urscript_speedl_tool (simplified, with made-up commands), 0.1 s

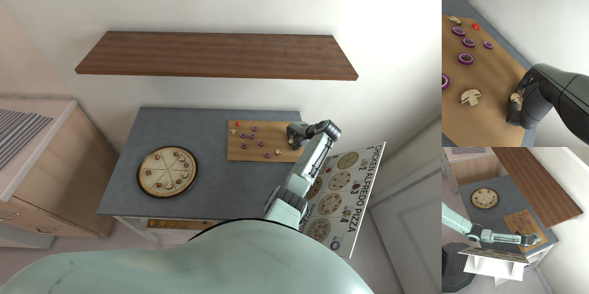R 351 766 592, 0 100 3, -16 -3 99, 13, tips 22 32 128, 23 77 130, 8 53 87, -13 49 77. Base. Head 26 54. Camera 772, 0 81 59, 100 0 0

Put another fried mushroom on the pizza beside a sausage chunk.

speedl(in_tool([0.000, 0.000, -0.037, 0.00, 0.00, 0.00]), a=5)
rq_move(231)
set_thumb([0.000, 0.000, 0.000])
set_index([0.000, 0.000, 0.000])
set_middle([0.000, 0.001, -0.024])
set_ring([0.000, 0.001, -0.018])
set_base([0.000, 0.000, 0.00])
set_head([0.00, 0.00])
